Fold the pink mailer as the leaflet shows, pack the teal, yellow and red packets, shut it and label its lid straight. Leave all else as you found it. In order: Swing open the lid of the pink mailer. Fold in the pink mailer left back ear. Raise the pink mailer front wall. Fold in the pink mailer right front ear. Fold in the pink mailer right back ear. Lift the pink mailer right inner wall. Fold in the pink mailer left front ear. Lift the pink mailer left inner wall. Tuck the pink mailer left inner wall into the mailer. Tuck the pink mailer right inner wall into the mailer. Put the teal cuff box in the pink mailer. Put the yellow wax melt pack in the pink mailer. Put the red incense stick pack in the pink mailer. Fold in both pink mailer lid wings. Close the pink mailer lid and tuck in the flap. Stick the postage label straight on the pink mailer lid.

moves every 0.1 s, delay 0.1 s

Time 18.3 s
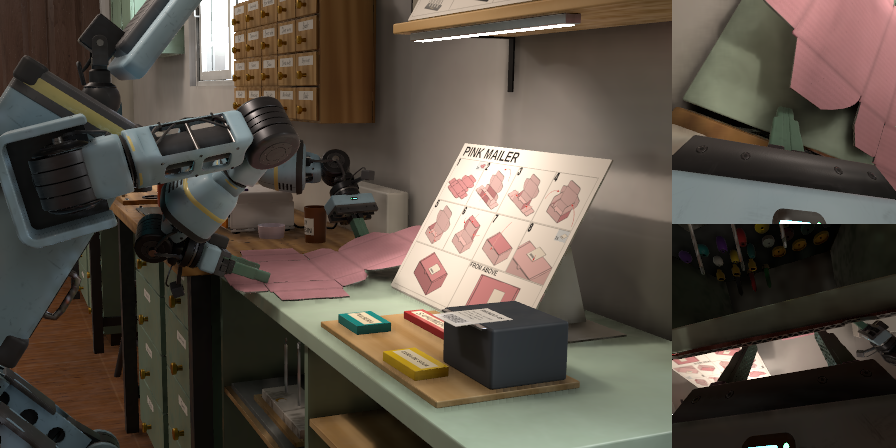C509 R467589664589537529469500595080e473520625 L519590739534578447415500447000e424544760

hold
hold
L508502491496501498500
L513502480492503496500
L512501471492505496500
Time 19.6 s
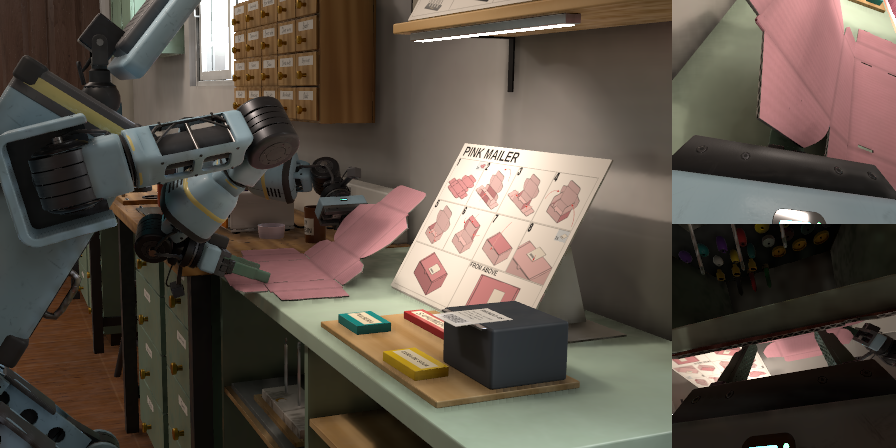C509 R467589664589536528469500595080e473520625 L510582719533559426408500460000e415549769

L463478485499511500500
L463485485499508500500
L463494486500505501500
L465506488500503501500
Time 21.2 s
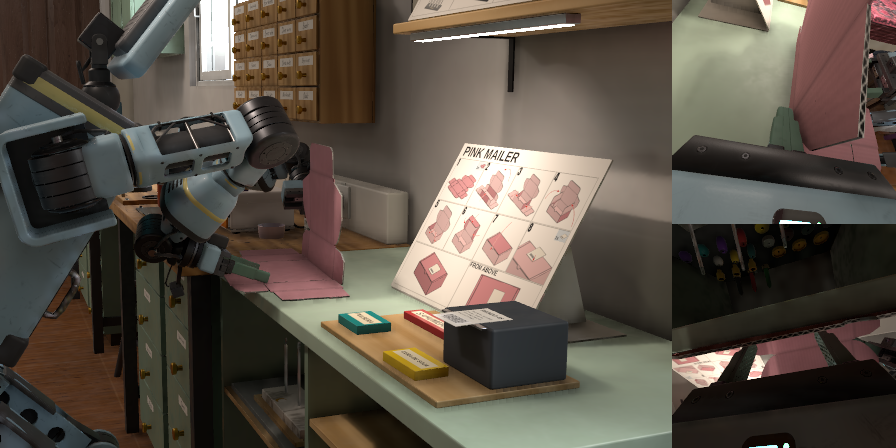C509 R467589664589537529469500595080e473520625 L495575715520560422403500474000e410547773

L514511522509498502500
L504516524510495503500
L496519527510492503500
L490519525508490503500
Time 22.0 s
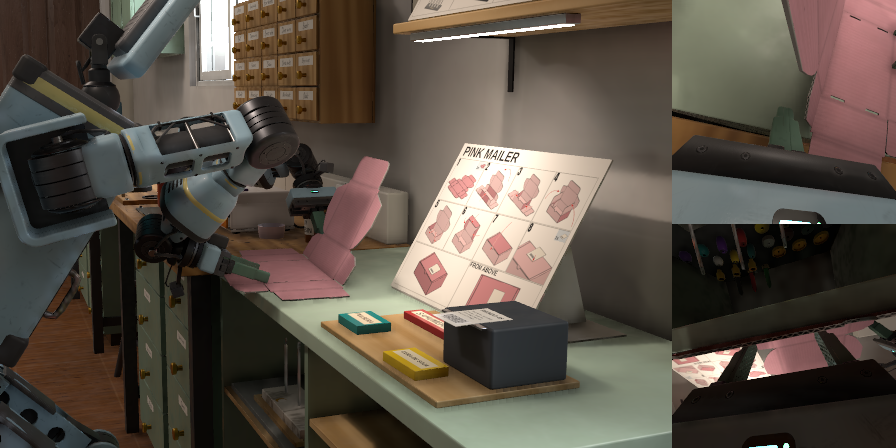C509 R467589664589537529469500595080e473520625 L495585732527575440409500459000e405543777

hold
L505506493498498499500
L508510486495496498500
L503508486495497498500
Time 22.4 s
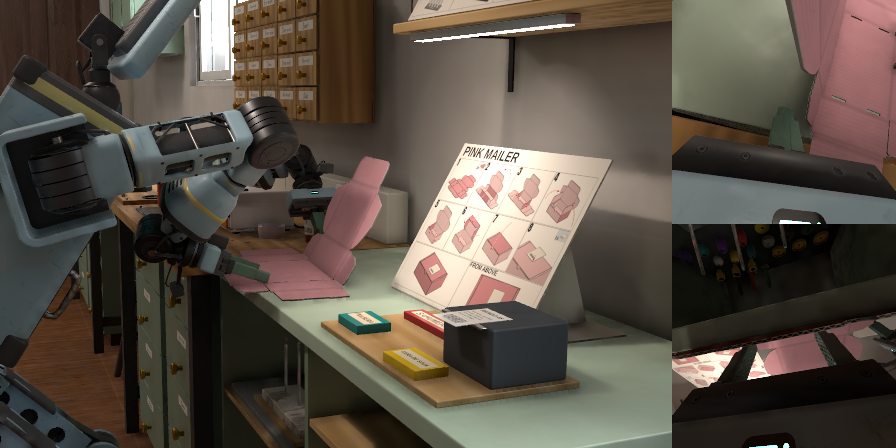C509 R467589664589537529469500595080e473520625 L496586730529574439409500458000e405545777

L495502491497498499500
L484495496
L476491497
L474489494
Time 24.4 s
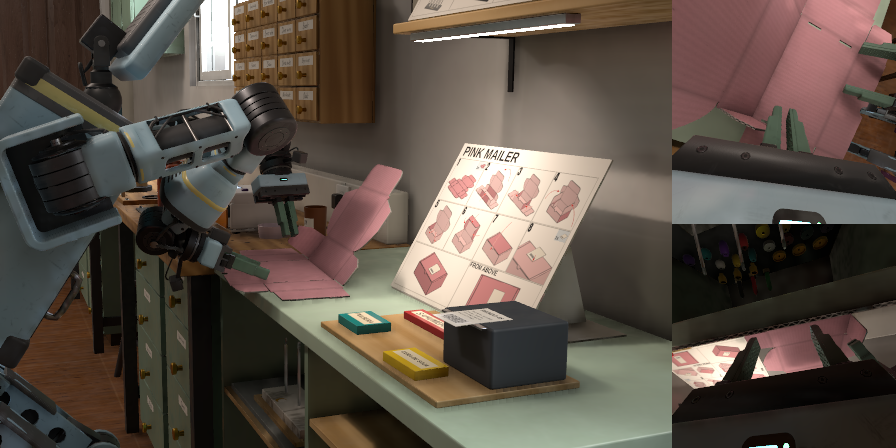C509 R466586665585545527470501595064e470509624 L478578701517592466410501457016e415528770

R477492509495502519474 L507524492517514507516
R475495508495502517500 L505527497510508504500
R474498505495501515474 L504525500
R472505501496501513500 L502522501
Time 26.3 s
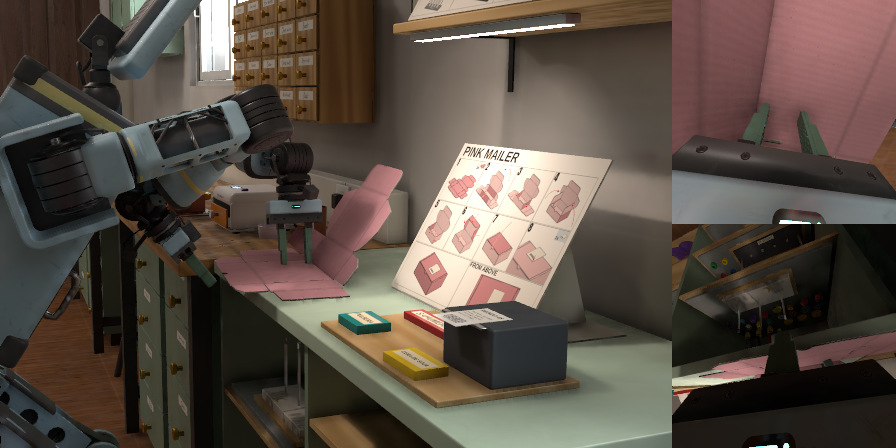C509 R442595666559579517473500596000e470515627 L481591698505598483404500473040e424531761

R502500500
hold
R502501501
R505505502 L500514500
R509508502 L500516500
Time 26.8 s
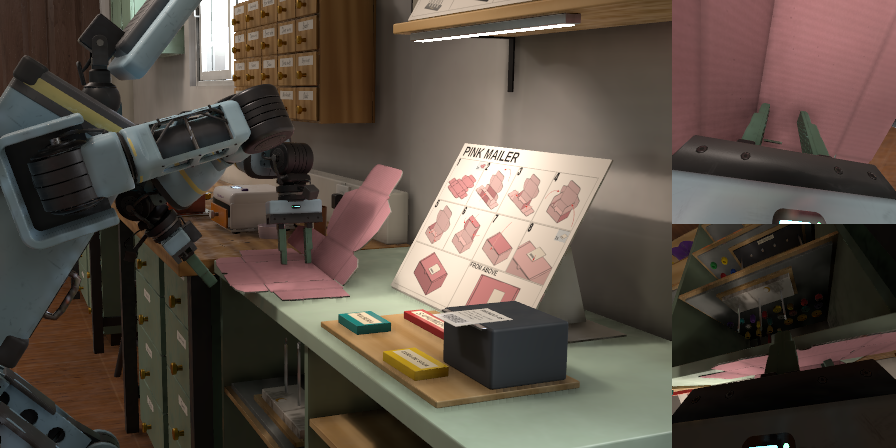C509 R443595666559579517473500596000e470515627 L481591698505598483404500473040e424531761

R513506503
R514501504
R510493503
R505487502
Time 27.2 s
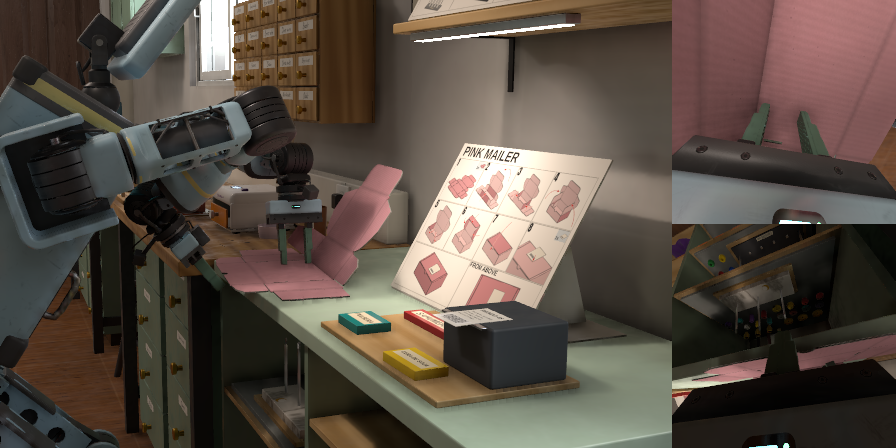C509 R447596667559579517473500596000e472514623 L481591698505598483404500473040e424531761

R505480501
R509475501e499479486
R518474501500500500500
R526476501499500501500
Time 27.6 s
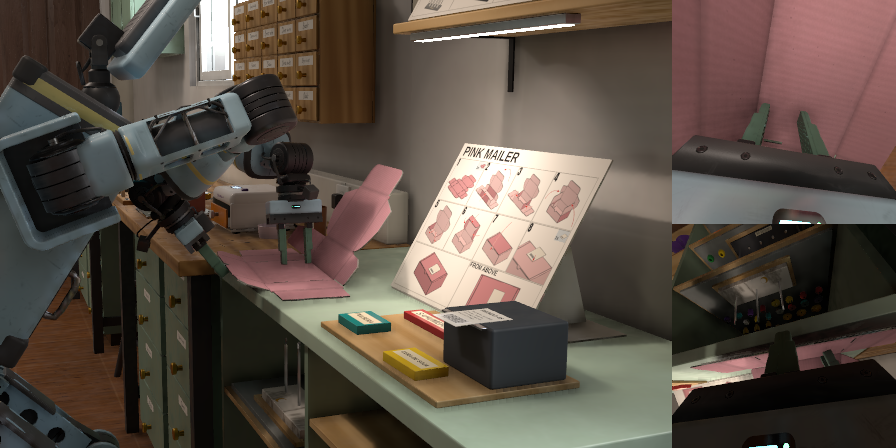C509 R449587668559579517472500596000e472507617 L481591698505598483404501473040e424531761

R533482501499500504500
R537488502498500506500
R536497503498501506500
R535504505499501505500
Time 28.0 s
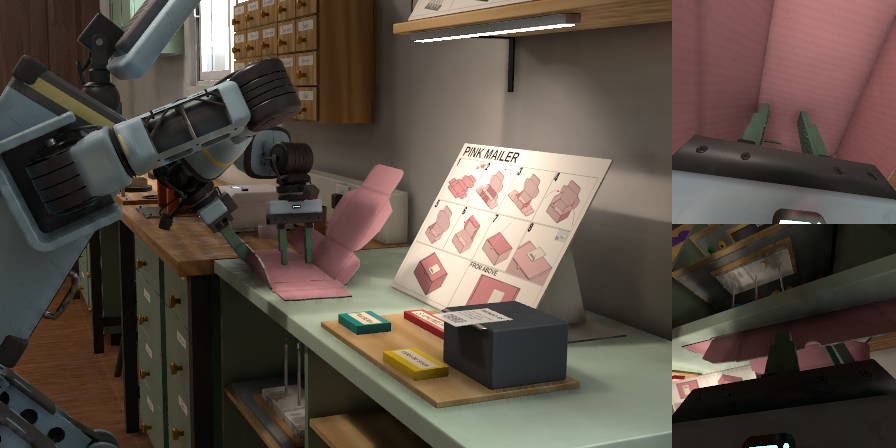C509 R461581668553583515472500596000e476505603 L481591698505598483404501472040e424531761

R528511504499500502500
R522514502
R513511500
R506505499
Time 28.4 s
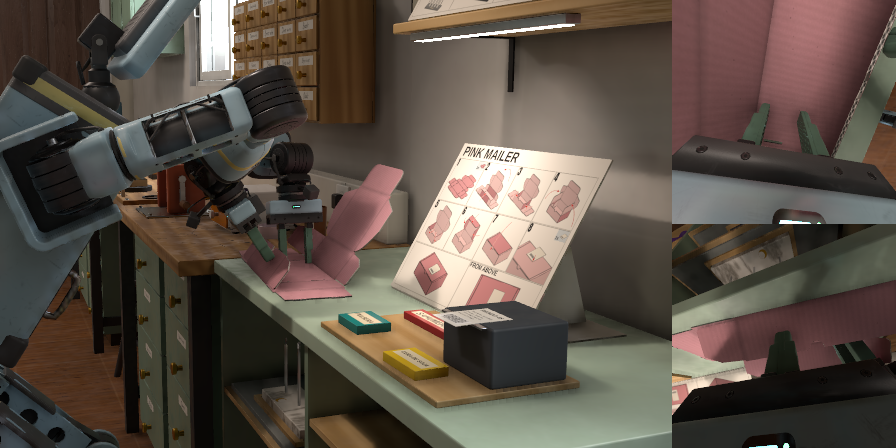C509 R471584670551585515472500596000e478508600 L481591698505598483404501472040e424531761

R497497497499501502500
R489492495498501505500
R479490492498500507500
R472493489497500509500e498492496
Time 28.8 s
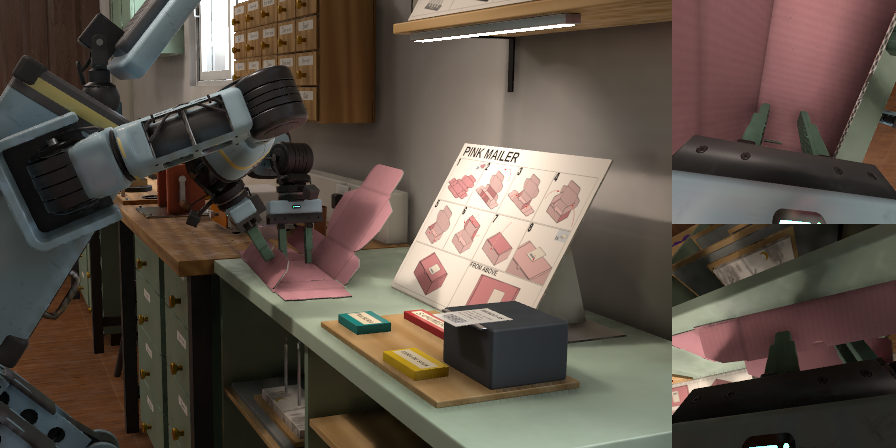C509 R467582668547587513473500596000e477506598 L481591698505598483404500472040e424531761

R470499486496500512500e499496495
R472505484497501515500e502503490
R479507482501506516500
R486506481504511515500
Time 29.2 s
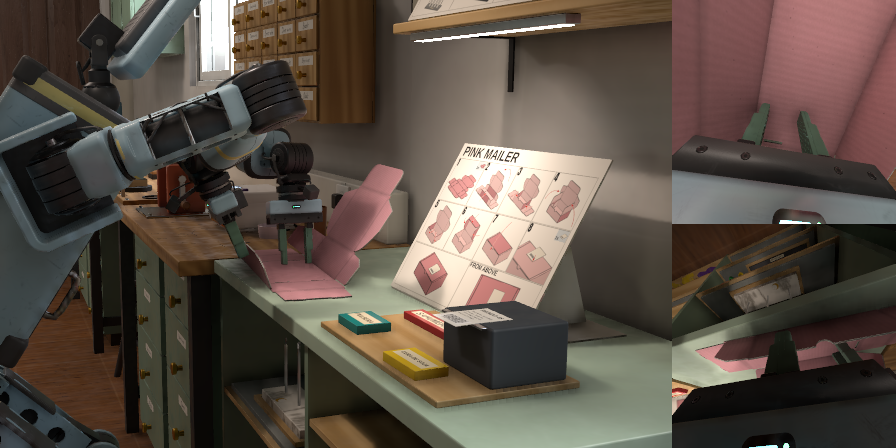C509 R455581662531595510474499597000e478507593 L481591698505598483404500472040e424531761

R491504481507516514500
R496503482508519512500
R500503483508521512500
R502503483506521512500
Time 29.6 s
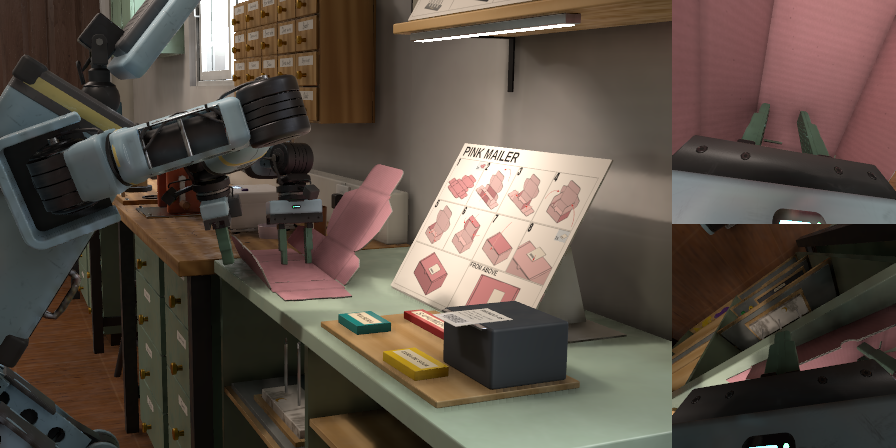C509 R451583653515598514499486599000e480513578 L481591698505598483404500472040e424531761

R503503483505521512500
R504504483505521511500e495510466
R505504483504522511500e493507467
R505503484503520510500e493509469
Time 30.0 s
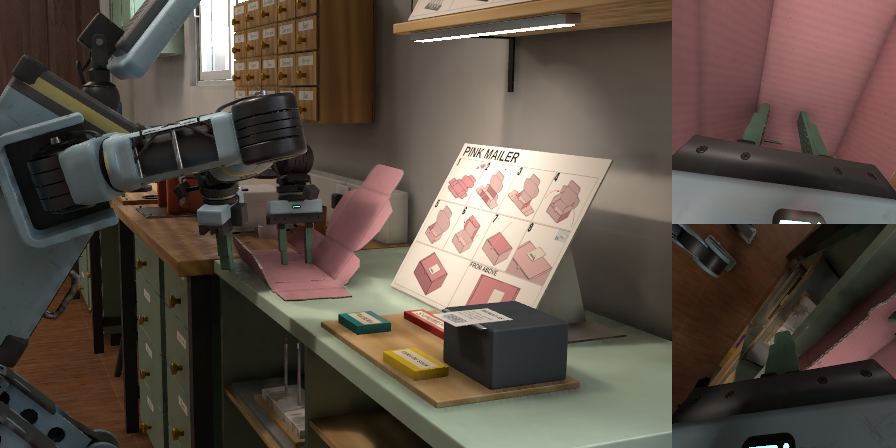C509 R452584646503598520533480592000e478517563 L481591698505598483404500472040e424531761

R504502490502512506500e495507481
hold
hold
hold
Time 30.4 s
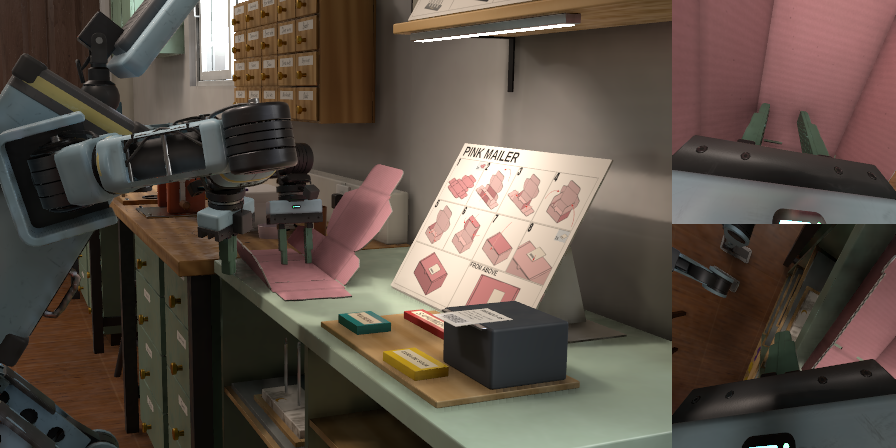C509 R453584642499598522548481586000e477519558 L481591698505598483404501472040e424530761

R511505497500509505500
R521509494501517509500
R528506494501517509500
R530498498501512506500
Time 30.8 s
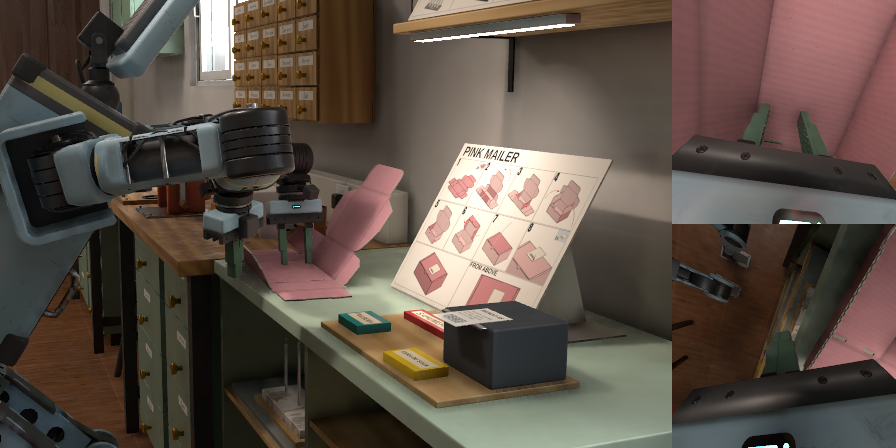C509 R458586641495597523562485577000e475523553 L481591698505598483404500472040e424530761

R532493503502510503500
R532492507503511502500e498496497
R530493513507512502500e499499500
R527494519510513501500
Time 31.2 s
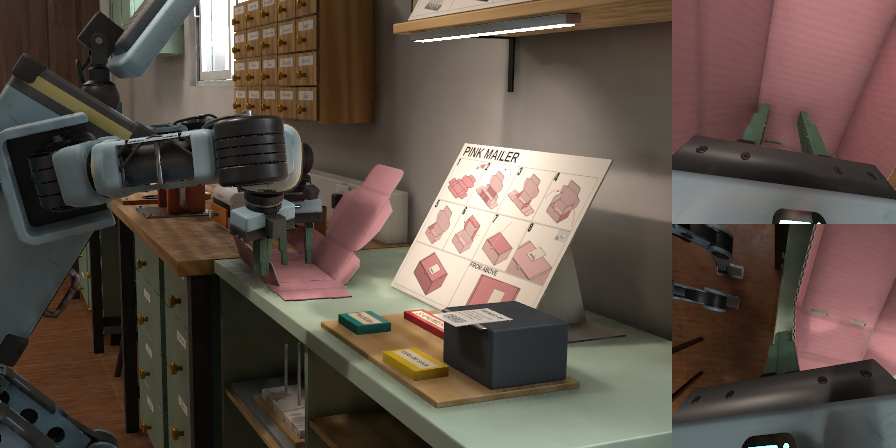C509 R471583643494596528575486565000e474523551 L481591698505598483404501472040e424531761

R518495523511513502500
R507495526509513504500
R497496527505515506500
R490496526502517507500
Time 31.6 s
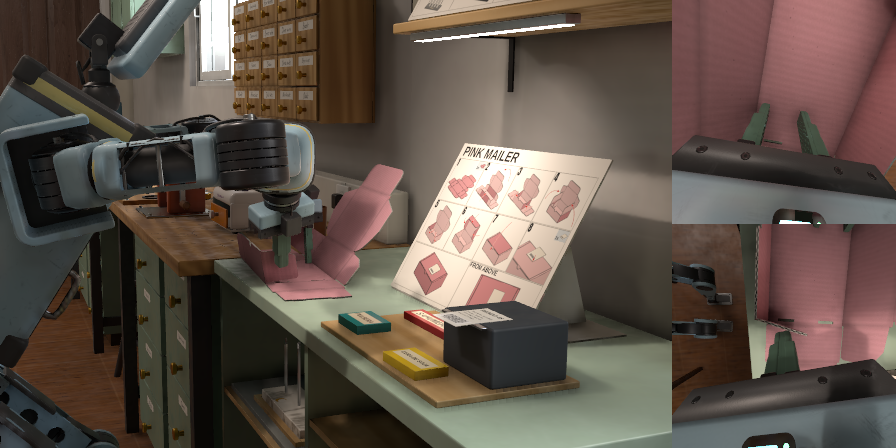C509 R476581652496591541587483547000e476524554 L481591698505598483404500472040e424531761

R484499523501516507500
R484501518500512506500e506495518
R497495510499507506500e502494510
R512488502499503507500e500497500 Le500507501
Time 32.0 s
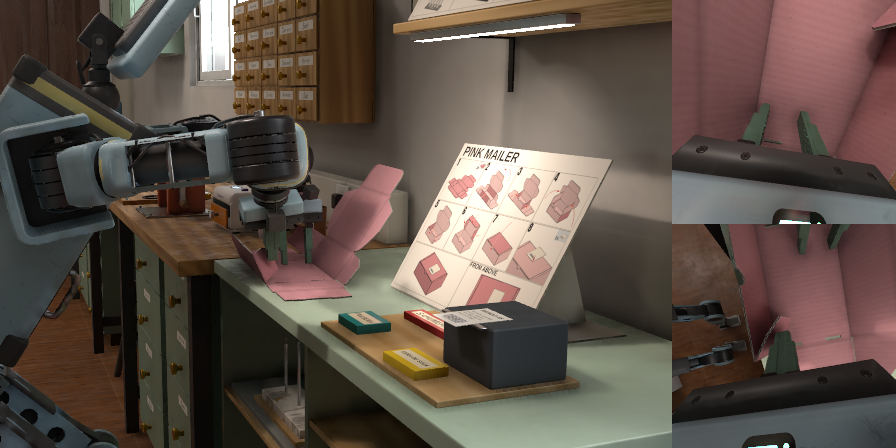C509 R470580661496590542596491528000e479522562 L481591698505598483404500472040e424530761

R524485493501500508500e497504490
R532483487504499507500e494504481
R535490477507499506500
R536495470510500504500
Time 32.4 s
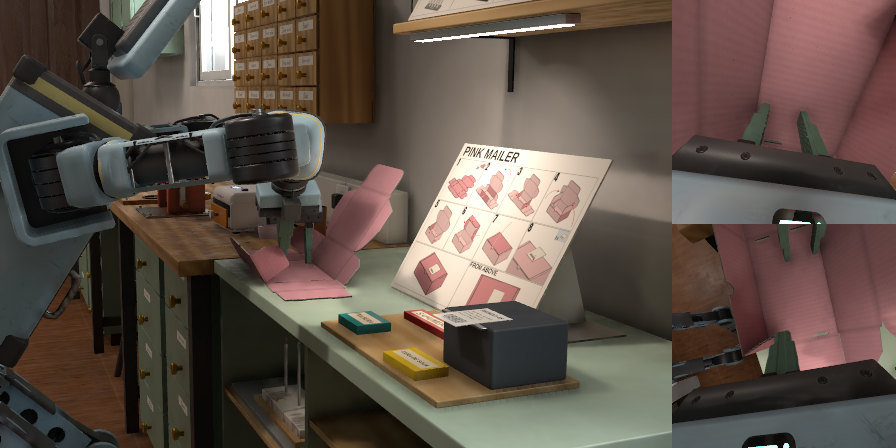C509 R480573657487588545596500527000e476524554 L481591698505598483404500472040e424530761

R538500470511501503500
R540503475511503501500
R544511481510507501500
R546520486509510502500
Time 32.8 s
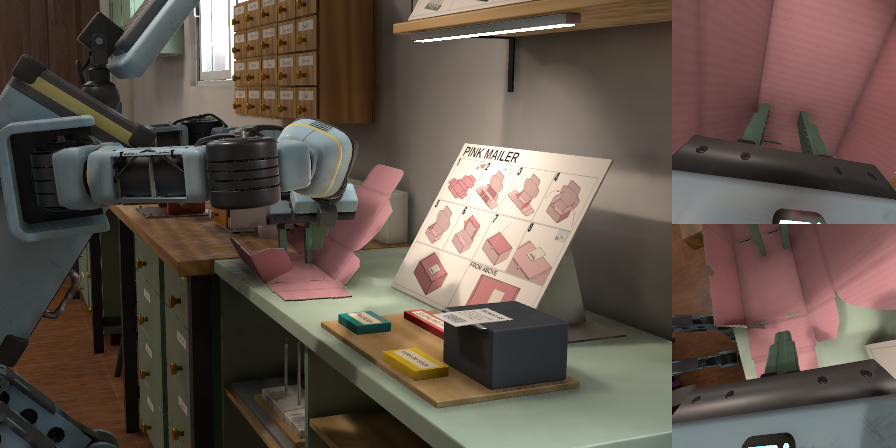C509 R496573645486579560597499524000e471533543 L481591698505598483404500472040e424530761

R544525495508511502500e501515501
R539526503507510501500
R528522511504508500500
R518518514502505500500
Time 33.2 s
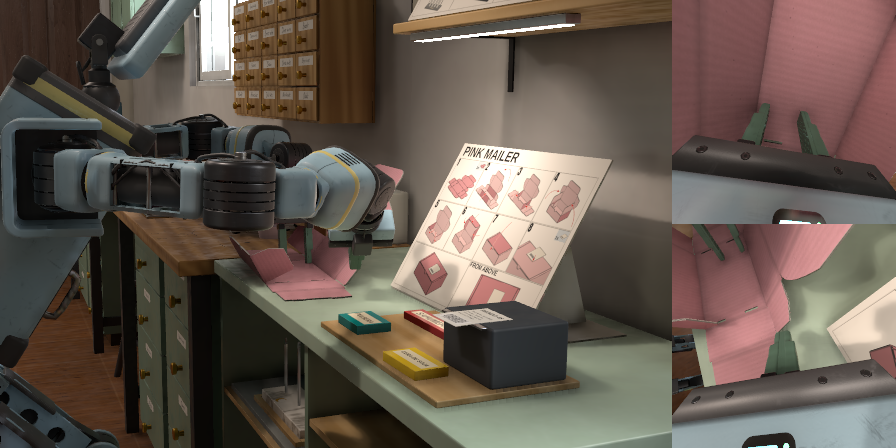C509 R514582644493571570600500509000e472539545 L481591698505598483404500472040e424530761

R509510510
R503505504500501500500
hold
hold
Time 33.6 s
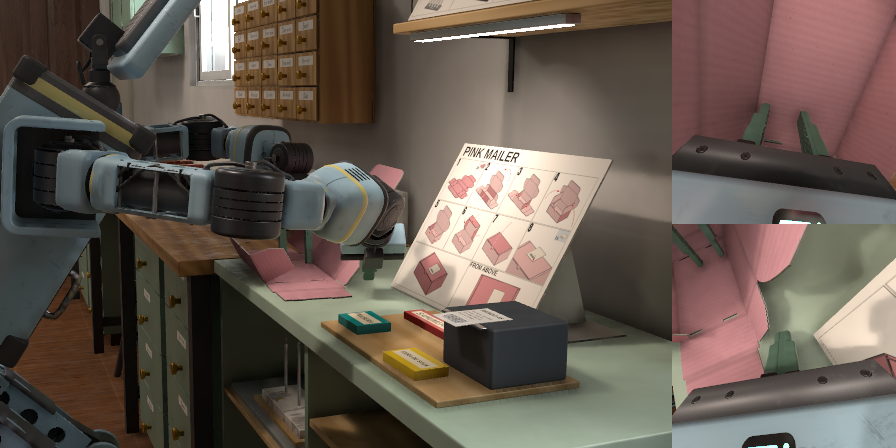C509 R516586647496570571600500506000e473540547 L481591698505598483404500472040e424530761

R503506511
R505511522499499500500
R502512524
R498507517500499500500
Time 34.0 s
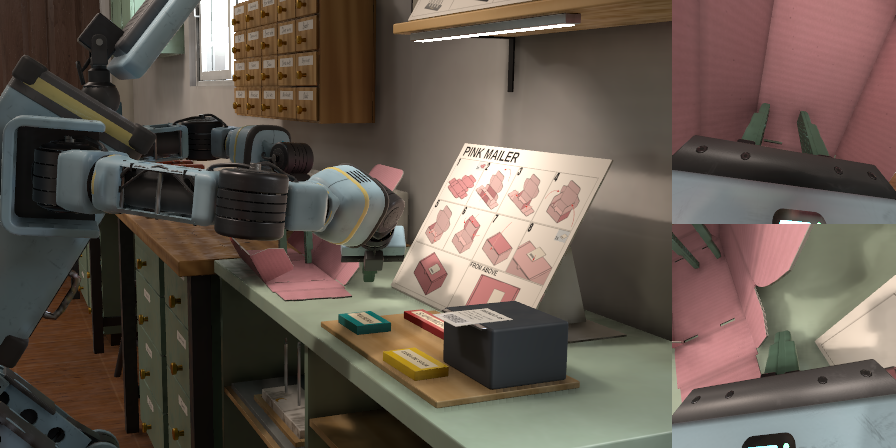C509 R517588653495571570600500507000e476542553 L481591698505598483404500472040e424530761

R489498504
R481490493
R476486489e490487478
R473485493
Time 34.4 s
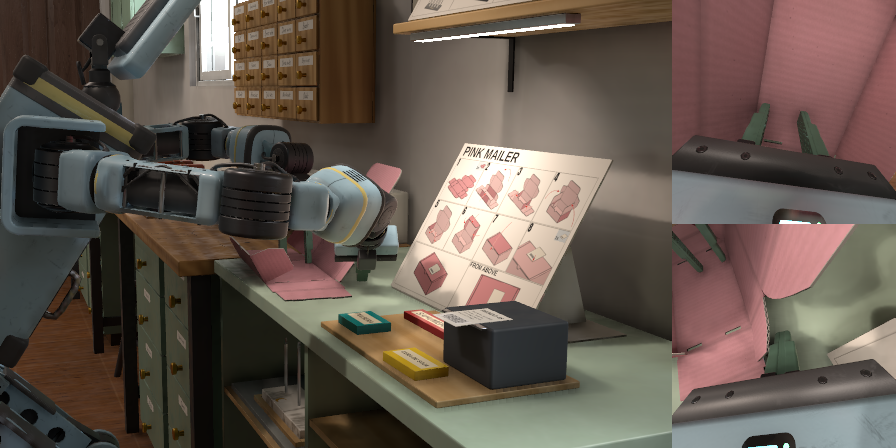C509 R511586653495571570600500507000e474539548 L481591698505598483404500472040e424530761

R472486500500501501500
R473489507500504501500
R480490514499510500500
R488492519498516500500
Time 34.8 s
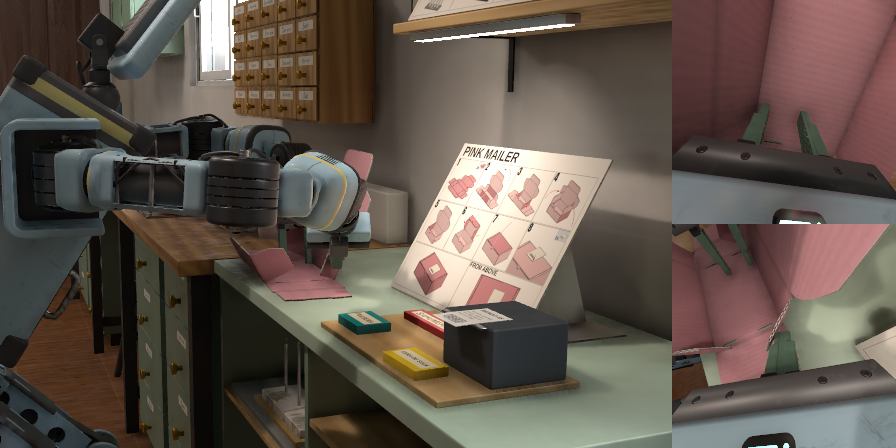C509 R499581654498571570600500503000e472534545 L481591698505598483404500473040e424530761

R495494525497519501500
R500498529497520501500
R505503528498514501500e513489531
R506505523499507501500
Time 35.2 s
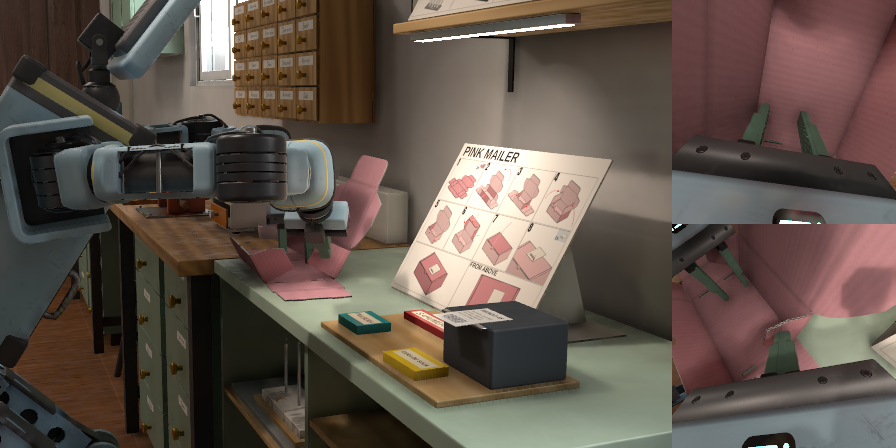C509 R497579664516574565597499476000e477527555 L481591698505598483404500473040e424530761

R497499508497498502500
R485490493494490503500
R479484483490481502500
R479485478488474499500
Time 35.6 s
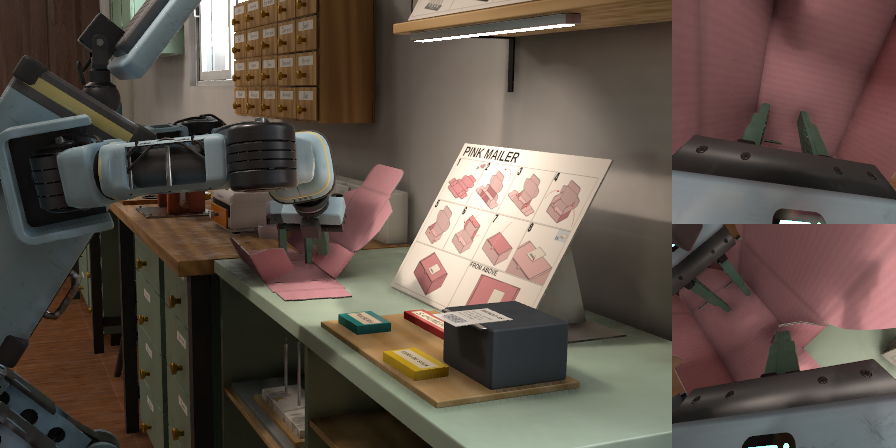C509 R493576666510579561599500483000e477524556 L481591698505598483404500473040e424530761

R485488475487467493500
R492492472487462488500
R497494472488459486500e497493496
R501496472489459485500
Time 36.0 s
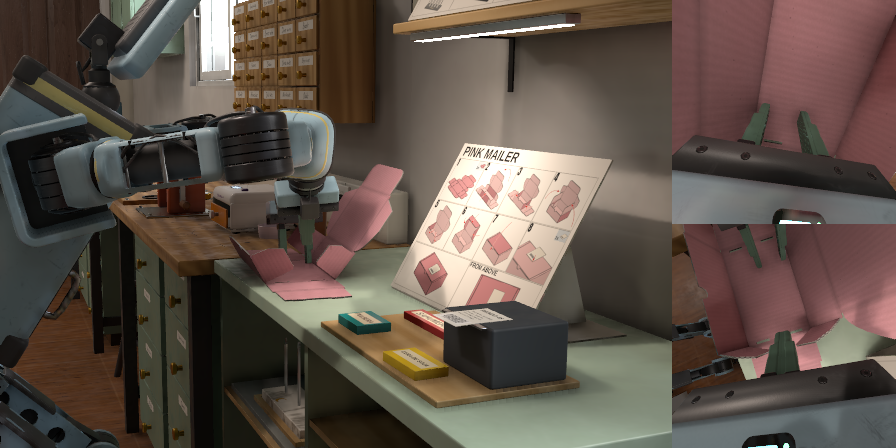C509 R487571654494589546594489534000e475521554 L481591698505598483404500473040e424530761

R504498471489459486500
R507500470489459487500
R509505468488459488500e498496497
R510509467487459488500
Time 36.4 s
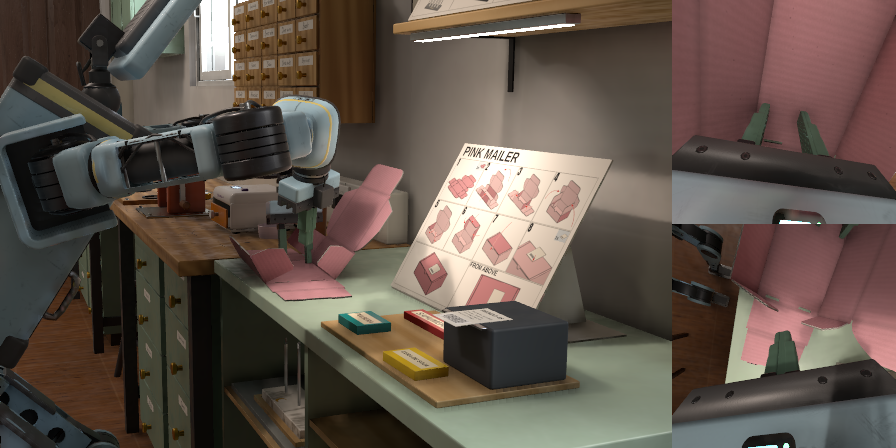C509 R488570642492596527554482582000e475520552 L481591698505598483404500473040e424530761

R511514466487458489500
R511521465487459490500
R511527467488466493500
R509531473490474496500
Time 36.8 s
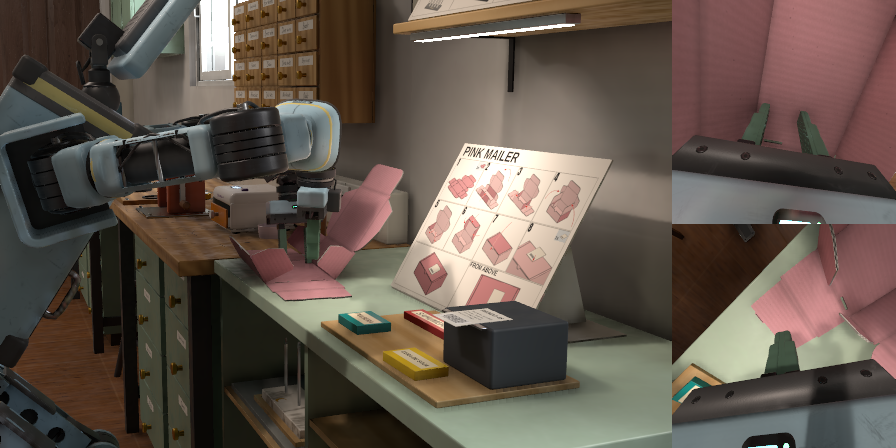C509 R493577627498600506496494600000e474522549 L481591698505598483404500473040e424530761

R506531482493482498500e500508498
R504527491495489499500
R502523497
R501520500500500500500
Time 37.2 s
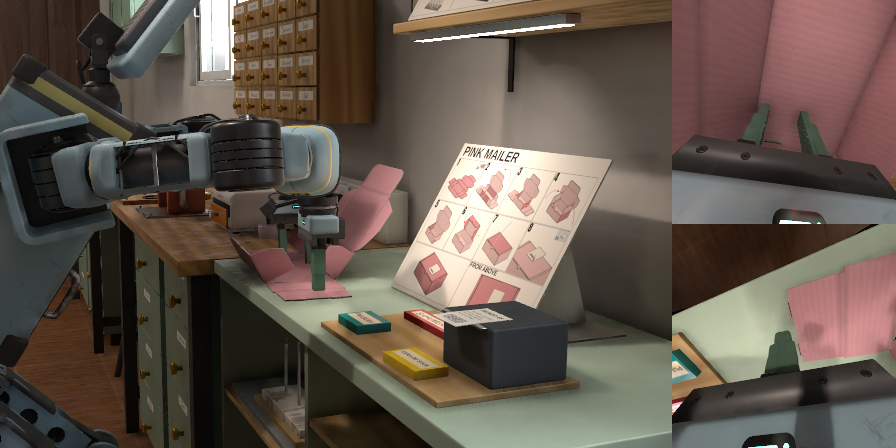C509 R494589620501600496472504596000e474526549 L481591698505598483404501473040e424530761

R501512501
hold
hold
R501506504
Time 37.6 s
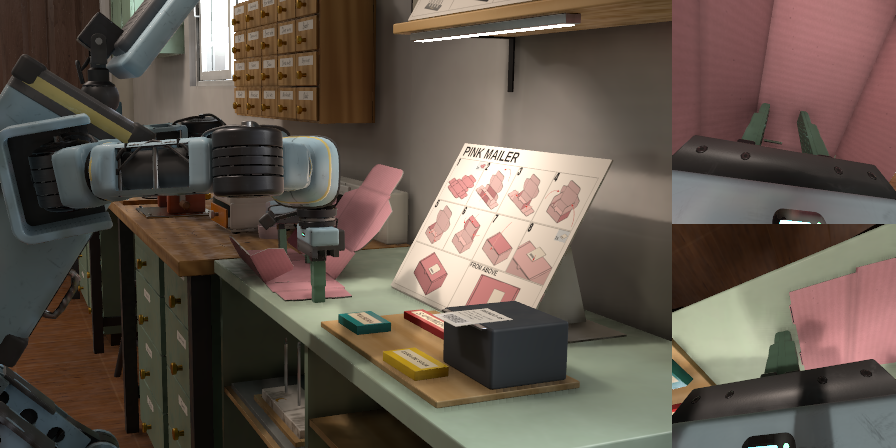C509 R494592620501600497473504596000e474527549 L481591698505598483404501473040e424530761

R500505507
R499504510
R499503512
R499503510
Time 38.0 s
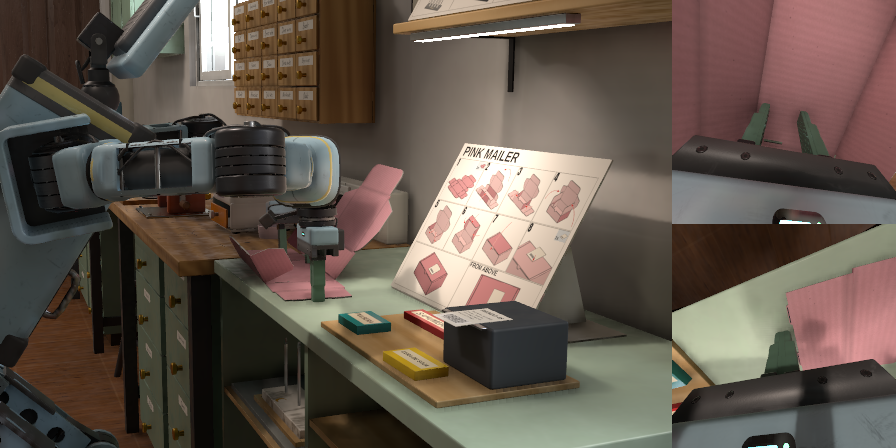C509 R494592622501600495473505596000e475527551 L481591698505598483404501473040e424530761

R500501506
R500495505
R500487506
R499480510503500501500 L499516501
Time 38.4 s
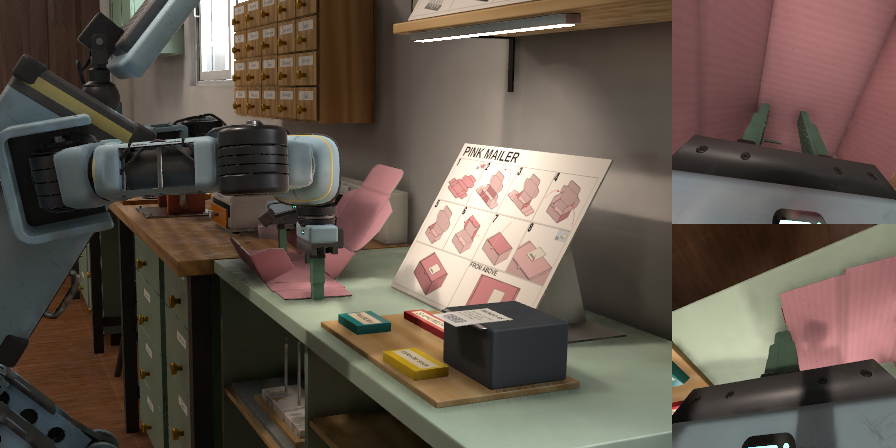C509 R494589622501600495473505596000e475526551 L481591698505598484404500473040e424530761

R498478515507500502500
R497482518515501504500e494496490
R497489519522501506500
R497497518526500507500
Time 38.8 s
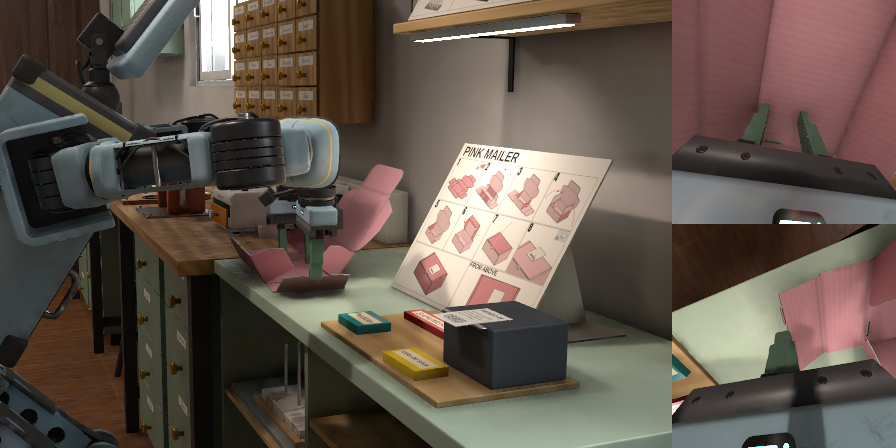C509 R493581626497599513474487596000e473525547 L481591698505598484404501473040e424530761

R497504517528500508500
R498511513527500508500
R499516511524500506500
R499520511517500504500
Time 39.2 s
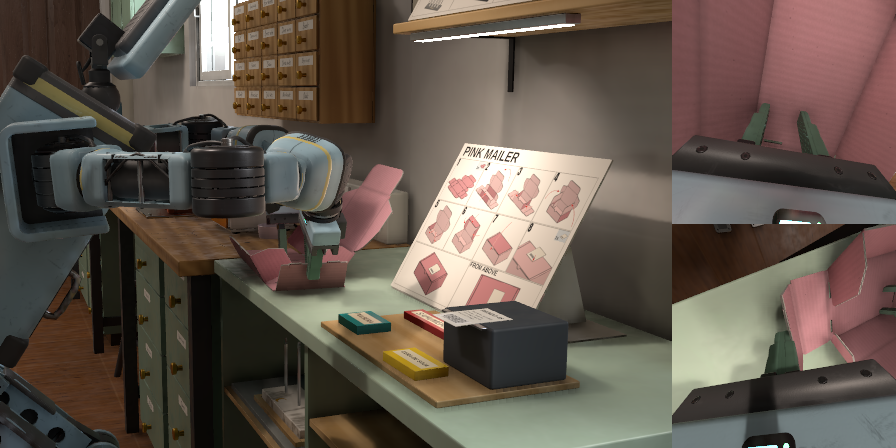C509 R491585632486587548476450583000e467535536 L481591698505598483404501473040e424530762

R498519511509500502500
R498516509
R498513509500500502500
R497507511
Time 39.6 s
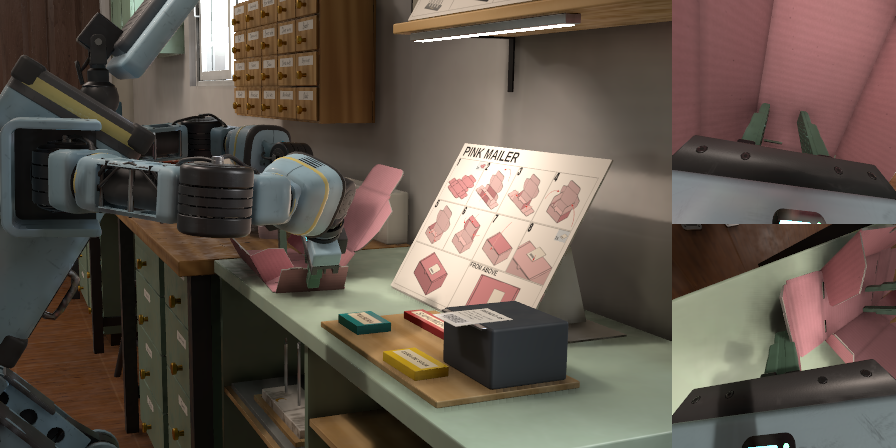C509 R491587633486581557478441578000e465538534 L481591698505599484404501473040e424530761

R497500514499500501500
R496493517e508493510
R495485520e509490512
R495479524499499500500e512489517
